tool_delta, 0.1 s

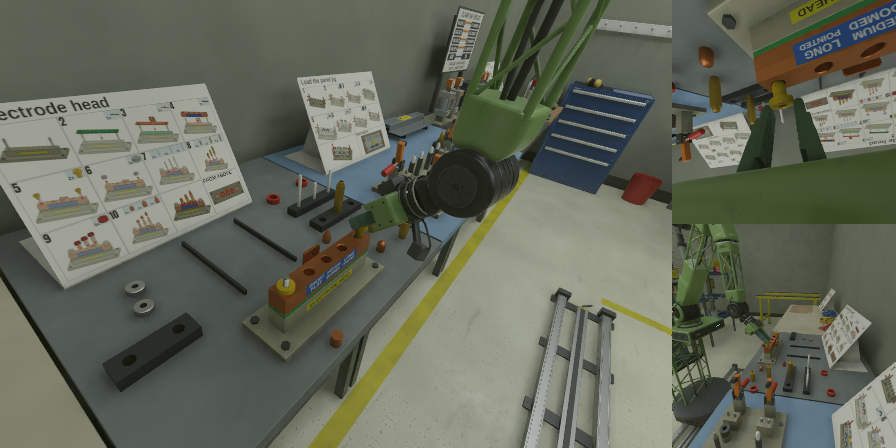R 81 327 512, -49 69 53, -73 0 -68, 25. Base. Camera 446, 7 55 83, 99 -12 0

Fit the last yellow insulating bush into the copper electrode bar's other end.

R509500509500500500475 B500500500
